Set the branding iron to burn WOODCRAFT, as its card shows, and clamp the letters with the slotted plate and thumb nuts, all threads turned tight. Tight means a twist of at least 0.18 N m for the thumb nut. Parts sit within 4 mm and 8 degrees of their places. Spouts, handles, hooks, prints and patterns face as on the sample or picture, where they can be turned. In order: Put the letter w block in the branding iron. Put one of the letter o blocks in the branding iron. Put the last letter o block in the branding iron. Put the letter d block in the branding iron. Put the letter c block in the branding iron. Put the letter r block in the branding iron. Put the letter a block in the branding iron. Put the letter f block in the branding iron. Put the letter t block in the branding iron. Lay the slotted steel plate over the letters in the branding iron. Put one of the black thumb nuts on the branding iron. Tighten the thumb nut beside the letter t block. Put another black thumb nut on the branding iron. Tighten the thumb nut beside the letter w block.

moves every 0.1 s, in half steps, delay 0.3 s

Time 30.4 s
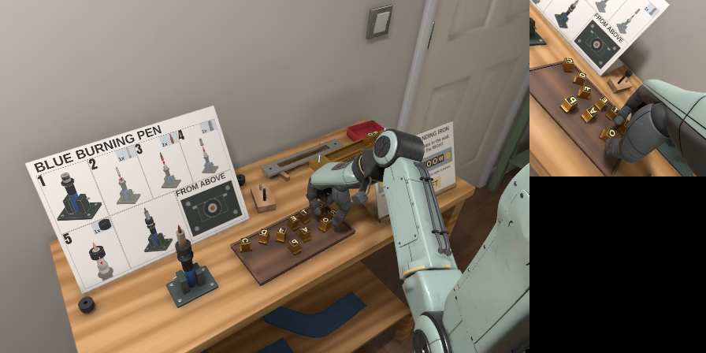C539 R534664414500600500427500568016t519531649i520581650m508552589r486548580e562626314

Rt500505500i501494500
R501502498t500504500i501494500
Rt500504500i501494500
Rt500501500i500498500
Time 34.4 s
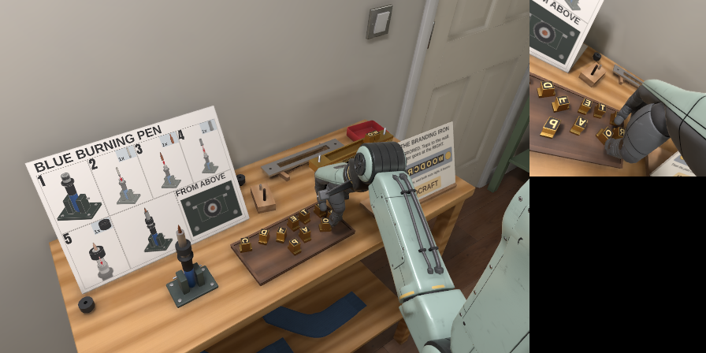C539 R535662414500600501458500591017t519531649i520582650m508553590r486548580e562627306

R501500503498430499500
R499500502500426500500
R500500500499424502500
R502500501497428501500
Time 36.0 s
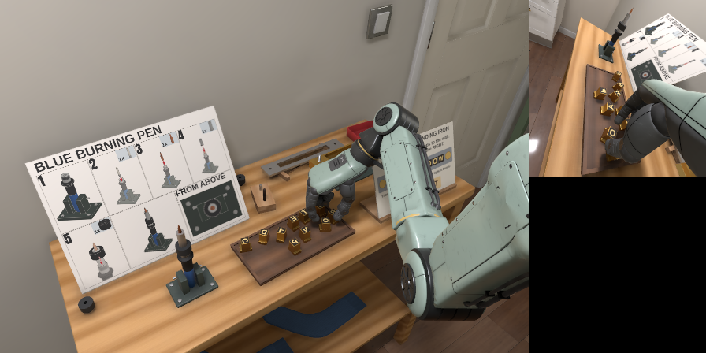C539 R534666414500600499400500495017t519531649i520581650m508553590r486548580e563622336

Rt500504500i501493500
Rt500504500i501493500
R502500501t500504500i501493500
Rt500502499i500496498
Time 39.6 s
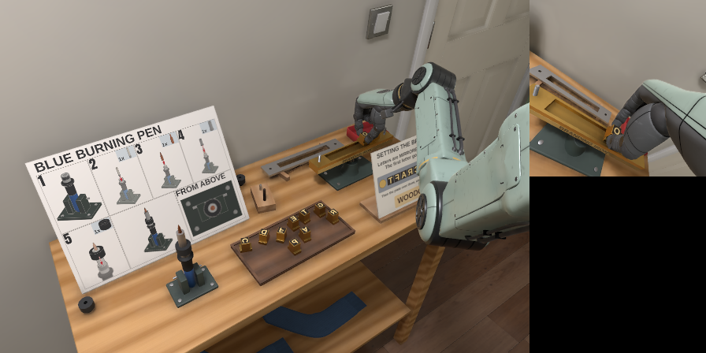C539 R565648474494599514453485587005t519538648i522570651m508554576r486551568e573610359

R503502499496502498500t503515496r500501500
R502502501493502497500
R500504504490500493500
R501504509487500490500
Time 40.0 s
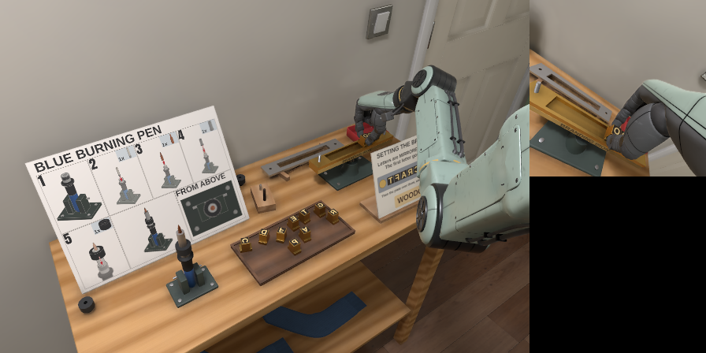C539 R566649474495599513453486587005t519538648i522570651m508554576r486551568e573610359

R499504506488500493500
R500502504
R499502502498500499500
R500504500
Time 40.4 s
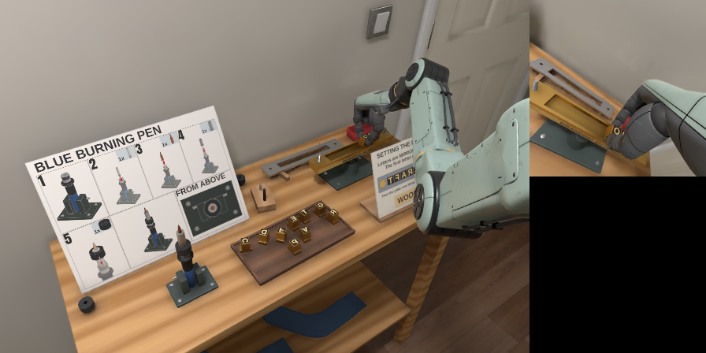C539 R566650475500600505453496588005t520538648i522570651m508554576r486551568e572607364

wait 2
Rt501508498i501492497
Rt500501500i500499500
Rt500499500i500501500
hold
Rt500499500i500501500
Rt500499500
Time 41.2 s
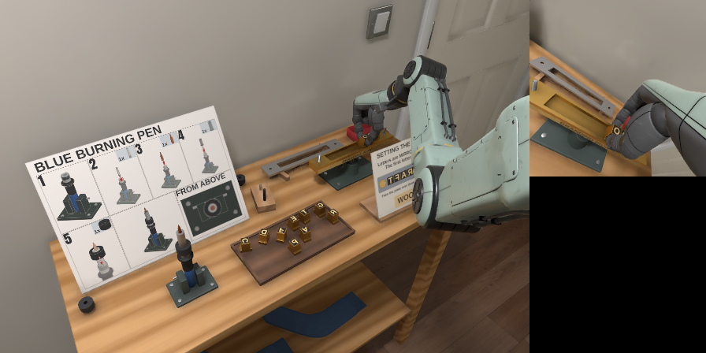C539 R566650475500600504453497588007t520536649i522572651m508554576r486551568e572606365

Rt500495500i499505500m500500501r500500501
Rt500492500i498511499m500499506r500498505
Rt500495500i499508499m500499505r500499506
Rt500499500m500499509r500499506
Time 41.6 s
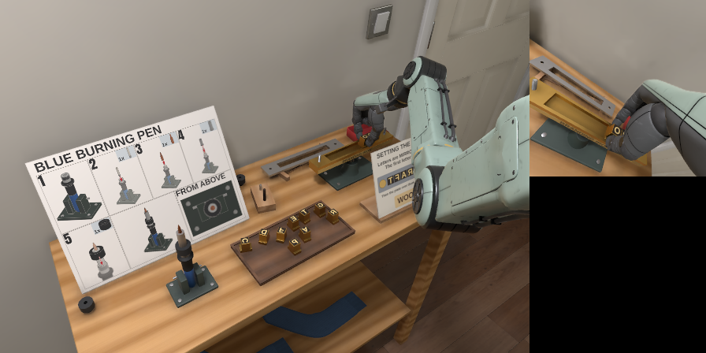C539 R566651475500600504453497588010t520534649i522574651m508554576r486552568e572606365

Rt500502500i499500500r500499506
Ri500499500m500500506r500498505
R496492498i500499500r500499504
R491476492m500501502
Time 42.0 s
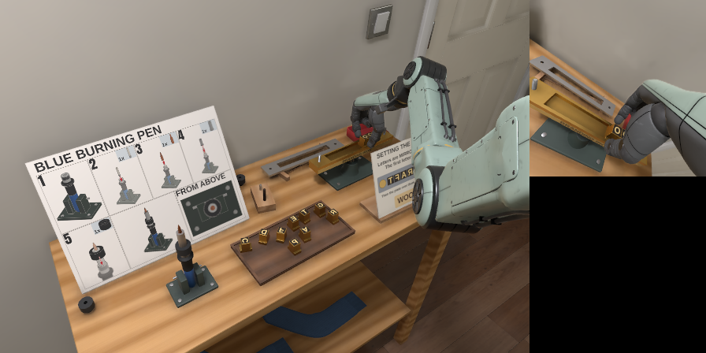C539 R566651475500600504453497588018t520530649i520582650m508552586r486549576e572606364

R476466475500506500500
R456466455498514499500
R439472439498520499500t500501500
R431480432498522499500t500505499i500495499m500500499r500500499
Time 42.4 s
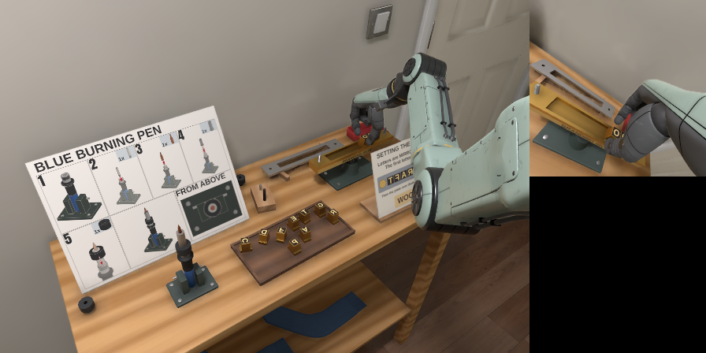C539 R564646473500600504455496589017t520531649i520581650m508553589r486548580e571608362

R429490426498522499500t500501500i500499500m500500501r501500500
R429496426497522501500t500502500i500498500m499500500r501500500
R427500426497522501500t500507499i501493499m500500498r500500498
R426504428497524501500t500501500i500499500m499500500r499500500
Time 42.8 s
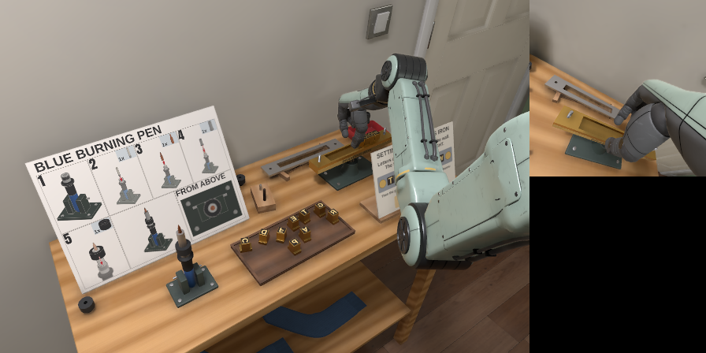C539 R550641458501600504470497595013t520534648i520579650m508553589r487548579e563616349

R427508426497524501500t500498500i500502500m500500501
R427510426497522501500i499504501
R428512428497522501500r500500501
R430516429497522501500
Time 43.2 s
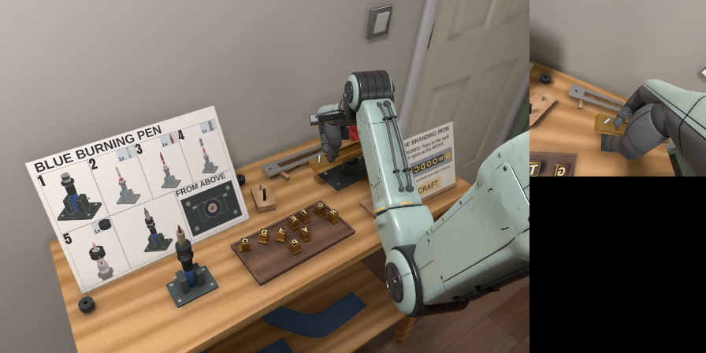C539 R533642441501600502488498599010t520536648i521577650m508553589r486548579e557622335

R430520429498522499500
R430524429498522499500
R430528429497522501500
R431532432497522503500
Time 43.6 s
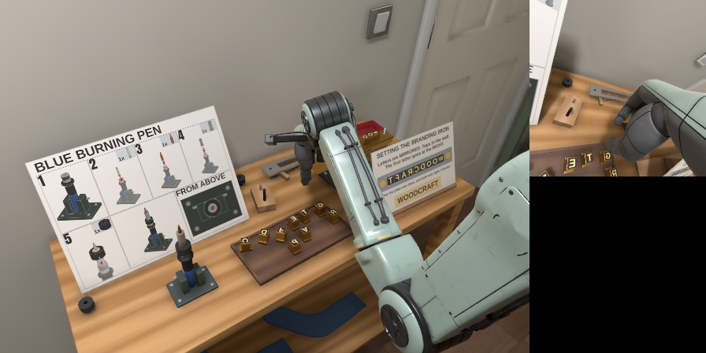C539 R518645425501600502505498600013t520534648i520579650m508553589r486548580e553624323

R438542437497522501500
R447548445497520501500
R460548461497516501500
R478542480499512502500
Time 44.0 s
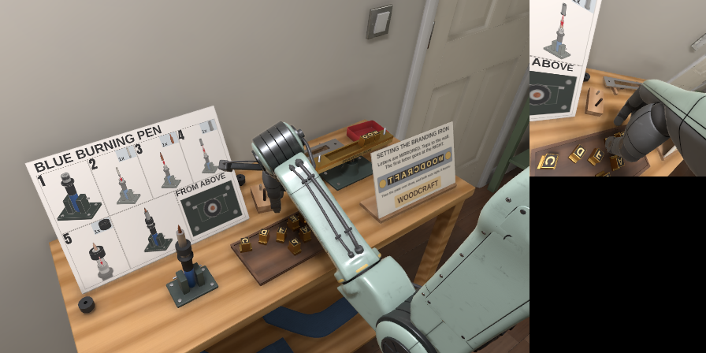C539 R503653410501600501523499597013t520534648i520579650m508553589r486548580e551625317

R491528492499508502500
hold
hold
hold
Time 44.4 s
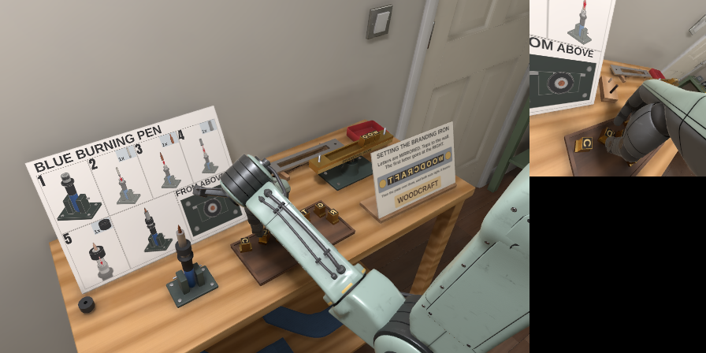C539 R497662404501600500533499595013t520534648i520579650m508553589r486548580e551625316

R500500500
R500502500
R503510503
R504518506500498500500
R502522505
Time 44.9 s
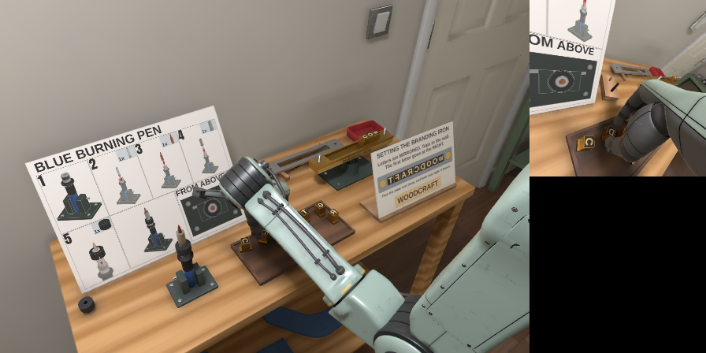C539 R497662404500600500533500595013t520534648i520579650m508553589r486548580e551625316

R501522503t500501501i500497500
R500518500t500504501i501494500
R500512500t500505500i501494500
R500506500t500506500i501494500
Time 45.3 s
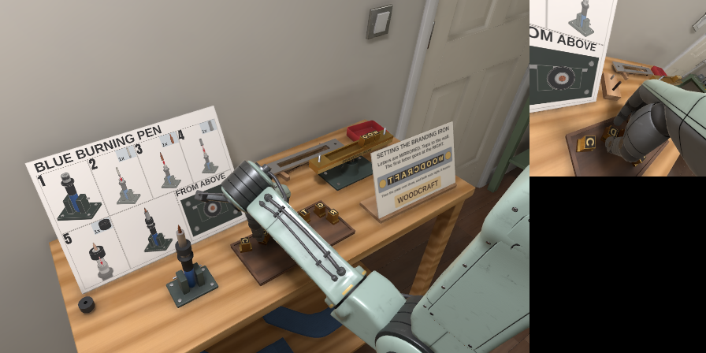C539 R497666405501600500532500595013t520534649i520579650m508553589r486548580e551625315

Rt500506500i501494500
Rt500504499i500496499
Rt501509497i501490497m500500497r500500497
Rt501515495i502485494m500500496r500500496
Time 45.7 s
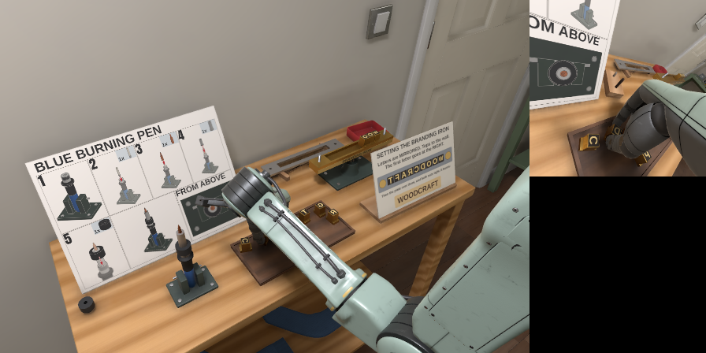C539 R497668405501600500532500595006t520538649i521573651m508553589r486548580e551626315

R502498501
R505484504t502517495i503484495m500500496r500500497
R512466512502496501500t502517495m500500496r500500497
R531452530502488501500m500500496r500500497
R550446547503480499500m500500496r500501497
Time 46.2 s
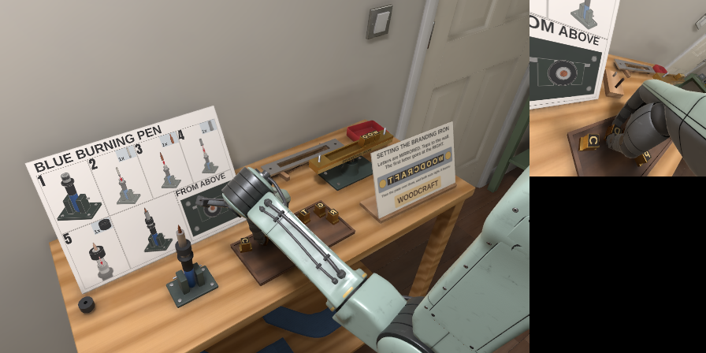C539 R498668405501600500532500595004t519539649i521572650m508553586r486548576e551626315

R562448559504476500500m500500496r500501497
R569454564504474500500
R571460569505474498500m500500497r500501497
R571466569507476499500
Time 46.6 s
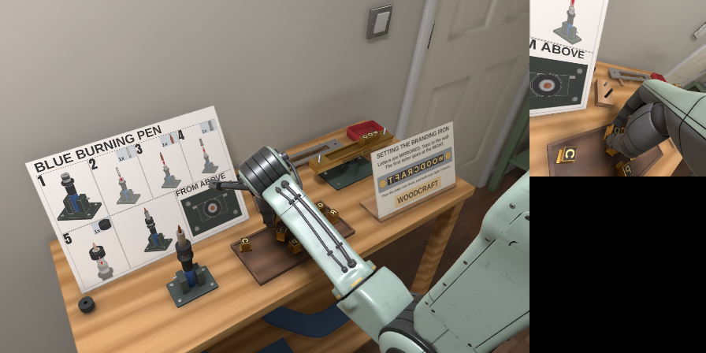C539 R506657413500600502521498598004t519539649i522572651m508553580r486549572e554626317

R572470570506474501500m500501498r500501498
R572472572506474501500
R574476572506476501500
R574480572506474501500
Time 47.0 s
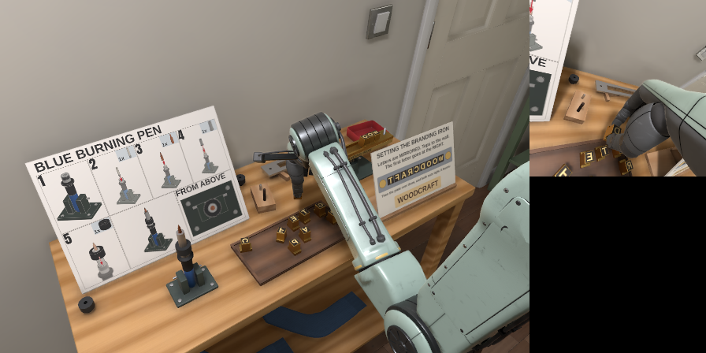C539 R521649429500600505501495600004t519539649i522572651m508553577r486550569e556625323

R574482572506474501500
R574484572506476501500
R575488575504474500500
R573494574504474500500
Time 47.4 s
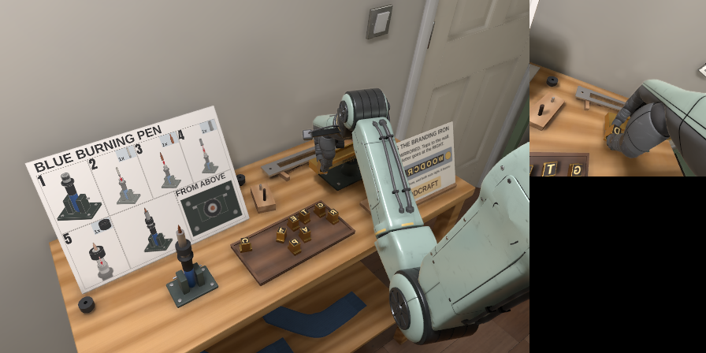C539 R538644445497600508481491598005t519539649i522572651m508554576r486551568e560622335

R567502572506476502500
R559510566506478502500
R541516548504484502500
R521520528503490499500
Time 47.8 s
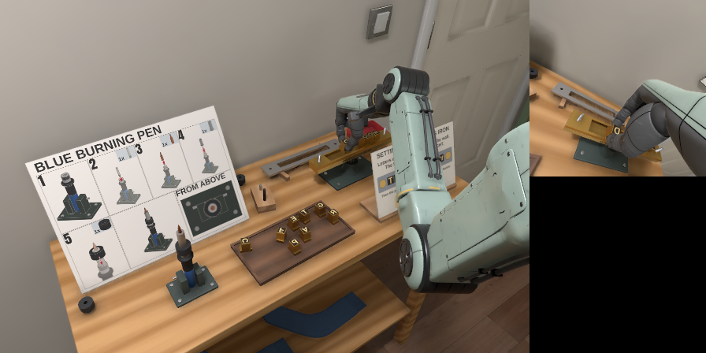C539 R554642462495599511462488592005t519539649i522572651m508554576r486551568e568615351

R506514511503496499500
R499504502t504517495r500501499
hold
hold
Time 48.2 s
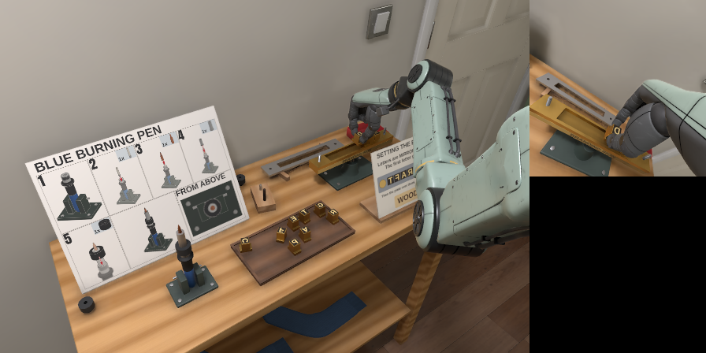C539 R562646472492599512452486586005t519539649i522572651m508554576r486551568e572611358

R500504500501502498500
R501508498503504497500
R501508498
R501506498
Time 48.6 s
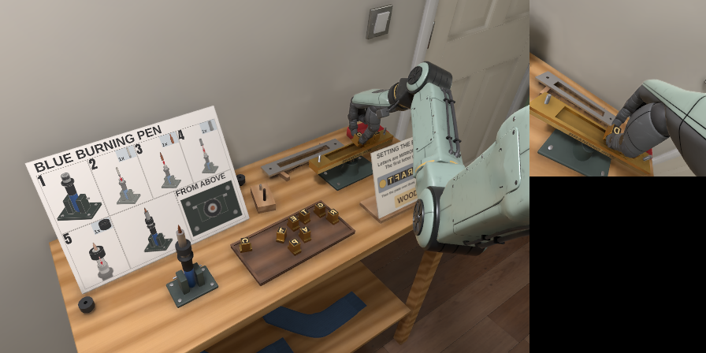C539 R562646472493599513452485586005t521539649i522572651m508554576r486552567e571611357

R502504496
R504504495498500499500
R503502497496500498500
R502502501495500496500
